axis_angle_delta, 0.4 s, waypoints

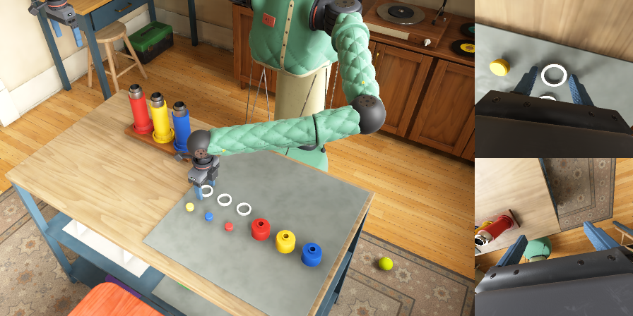R 781 -496 328, 0 0 -100, 0 -100 0, 110. L 851 188 21, 0 0 -100, -100 -9 0, 62. Base. Camera 1510 827 1080, -56 -43 -71, -60 80 -1

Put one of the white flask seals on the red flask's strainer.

right position: 0.0 0.0 0.0; rotation: -0.60 -0.80 -0.03 0.1
left position: 0.0 0.0 0.0; gripper: 2.2
base: 0.0 0.0 0.0
